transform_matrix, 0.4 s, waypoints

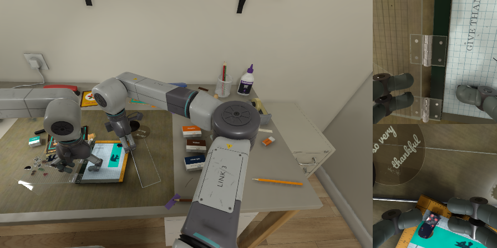R 640 -94 12, 0 -6 -100, -88 -47 3, 26, tips 0 -22 129, 12 21 130, -12 21 130. L 534 41 12, 0 13 -99, -2 -99 -13, 44, tips 0 31 129, 12 -30 131, -12 -30 131. Camera 167 -253 574, 72 -10 -69, -7 -100 6
right matrix: 0.474 -0.880 0.000 0.640 -0.879 -0.473 -0.063 -0.094 0.055 0.030 -0.998 0.012; gripper: 0.026; thumb: 0.000 -0.022 0.129; index: 0.012 0.021 0.130; middle: -0.012 0.021 0.130
left matrix: 1.000 -0.018 0.004 0.534 -0.018 -0.991 0.133 0.041 0.002 -0.133 -0.991 0.012; gripper: 0.044; thumb: 0.000 0.031 0.129; index: 0.012 -0.030 0.131; middle: -0.012 -0.030 0.131

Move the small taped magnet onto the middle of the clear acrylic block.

right matrix: 0.465 -0.885 -0.008 0.639 -0.884 -0.464 -0.064 -0.095 0.053 0.036 -0.998 0.011; gripper: 0.021; thumb: 0.000 -0.019 0.129; index: 0.012 0.018 0.130; middle: -0.012 0.018 0.130
left matrix: 1.000 -0.020 0.006 0.534 -0.020 -0.991 0.129 0.042 0.003 -0.129 -0.992 0.010; gripper: 0.045; thumb: 0.000 0.032 0.130; index: 0.012 -0.031 0.131; middle: -0.012 -0.031 0.131
